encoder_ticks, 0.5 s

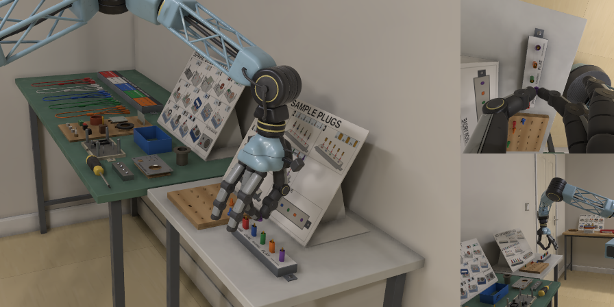R joints -29 65 -63 92 59 67 112, 758 -118 105, -8 -2 -100, -94 -33 8, 1, tips 0 -14 175, 30 95 177, 0 10 177, -30 94 176. Torso joints 527. Camera 367 -1214 676, 26 90 -36, 96 -27 3
1715,2789,1331,3096,2716,2808,3320,1,0,-14,175,30,95,177,0,10,177,-30,94,176,527

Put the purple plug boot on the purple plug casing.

1807,2808,1353,3023,2702,2805,3203,0,0,-7,172,30,95,177,0,-2,172,-30,94,176,528
